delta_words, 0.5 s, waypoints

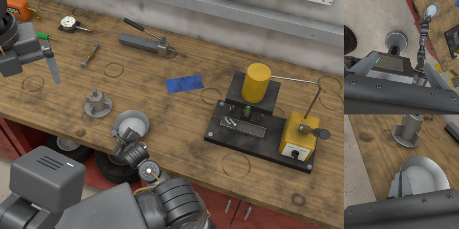R -200 1223 757, -39 56 73, 55 -50 67, 4. L -275 528 435, 0 100 0, 91 0 41, 110. Camera 2130, 0 82 58, 100 -1 0

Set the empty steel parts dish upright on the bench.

R left 2 up 22 near 11 tipaway 0 open 17 L right 0
